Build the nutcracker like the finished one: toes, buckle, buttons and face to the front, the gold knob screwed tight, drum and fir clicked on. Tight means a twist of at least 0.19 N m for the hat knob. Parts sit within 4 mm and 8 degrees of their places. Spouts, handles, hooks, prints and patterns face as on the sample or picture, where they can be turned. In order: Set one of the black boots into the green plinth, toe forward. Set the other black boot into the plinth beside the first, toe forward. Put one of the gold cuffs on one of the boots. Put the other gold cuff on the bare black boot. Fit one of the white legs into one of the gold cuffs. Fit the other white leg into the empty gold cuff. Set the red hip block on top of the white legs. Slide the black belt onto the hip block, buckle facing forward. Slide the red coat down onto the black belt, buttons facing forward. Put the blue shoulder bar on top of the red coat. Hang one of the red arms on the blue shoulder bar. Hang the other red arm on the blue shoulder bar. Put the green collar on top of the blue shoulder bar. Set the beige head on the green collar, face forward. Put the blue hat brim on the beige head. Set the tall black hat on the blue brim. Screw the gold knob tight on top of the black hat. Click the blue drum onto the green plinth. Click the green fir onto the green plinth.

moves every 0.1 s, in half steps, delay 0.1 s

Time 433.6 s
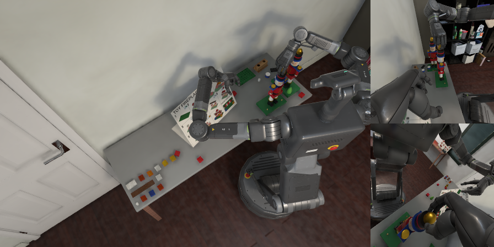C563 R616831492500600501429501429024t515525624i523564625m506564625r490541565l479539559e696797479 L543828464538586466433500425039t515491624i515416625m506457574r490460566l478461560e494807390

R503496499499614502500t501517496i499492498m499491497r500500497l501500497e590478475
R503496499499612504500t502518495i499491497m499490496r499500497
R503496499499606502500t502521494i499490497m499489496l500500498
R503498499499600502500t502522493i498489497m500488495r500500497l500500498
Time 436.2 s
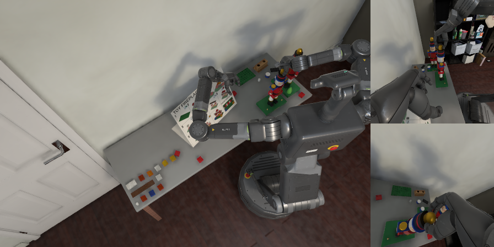C563 R616831492499600501496499600027t515524624i524566625m506566625r489542556l478542551e696784479 L543828464538586466433500425039t515491624i515416625m506457574r490460566l478461560e494808390

R503498497500400500500i500503500
R503498497503392499500
R503498497502394501500t500501500i500502500m500502500r500500503l501498504e560506478
R503498499500398500500r500499504l500499503
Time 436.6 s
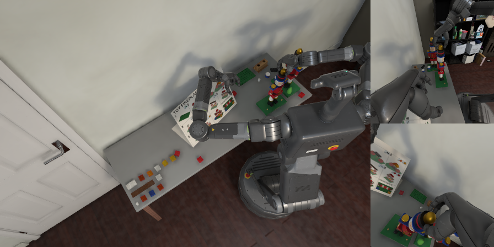C563 R616831492500600501439499579034t515521624i524569625m506570625r489542556l478542551e711786475 L543828464538586466433500425039t515491624i515416625m506457574r490460566l478461560e494808390

R501498498500402500500i500502500r500498507l501498506
R501498498499404502500r500500504
R503498499499402502500r500500504l500500503
R503498499502402501500r500500502l500500502
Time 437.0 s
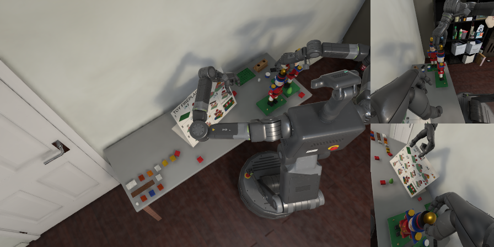C563 R616831492500600501403500524035t516522624i524571625m506571625r490541562l478539557e716789474 L543828464538586466433500425039t515491624i515416625m506457574r490460566l478461560e494808390

R503498499502396501500r500500502
R501498496502388501500r500500502
R501498496500388500500r500500502l501500501
R501498496503394499500t499501500i500499500m500498500r500499502
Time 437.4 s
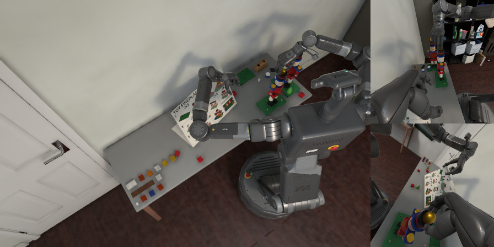C563 R616831492499600501410500457035t516522624i524572625m506571625r490541564l478539558e707795477 L543828464538586466433500425039t515491624i515416625m506457574r490460566l478461560e494808390

R503498497503414499500t499504500i500495500m500495500
R505498497503434499500
R505498497500456500500t500504500i500495500m500495500
R503498499500474500500t500499500i500495500m500495500
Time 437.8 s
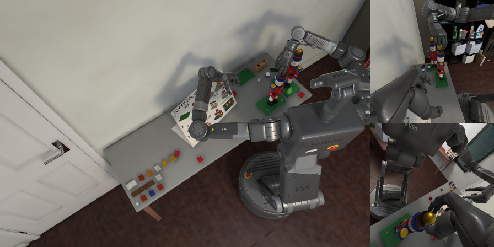C563 R616831492499600501450500413029t515524624i524568625m506568625r490540566l479539559e692797480 L543828464538586466433500425039t515491624i515416625m506457574r490460566l478461560e494808390

R503498499500494500500i500495500m500498500
R503498499503510499500i500495500m500501500
R503498499500530500500t500508498i499498499m500497498r500500499e528494499
R503498499500548500500t501518496i499495498m500492497r500500497l500500498
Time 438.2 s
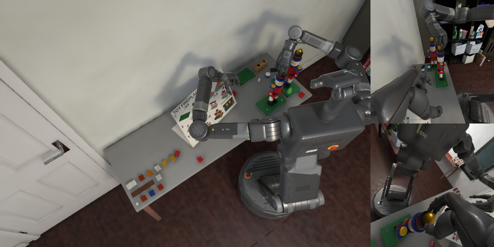C563 R616831492499600501458500409027t515523624i524564626m506565626r490540566l479539559e689796480 L543828464538586466433500425039t515491624i515416625m506457574r490460566l478461560e494808390

R504500499500572500500t502519496
R503498499500592500500t502516496i499493498r500500497l501500497
R503498499499608502500t502517496i498491498m500491497r500500497
R503498499499616502500t502519494i498490497m500490496l501501498e586480476
